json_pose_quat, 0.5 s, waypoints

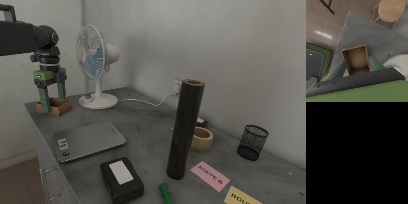R 555 -607 27, 0 0 -100, 55 -84 0, 76. Camera -130 -416 327, 61 -70 -38, -72 -68 11
{"arm": {"position": [0.555, -0.607, 0.027], "rotation": [0.000, 0.958, 0.285, -0.001], "gripper": 0.076}}

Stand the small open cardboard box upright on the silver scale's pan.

{"arm": {"position": [0.555, -0.607, 0.064], "gripper": 0.072}}
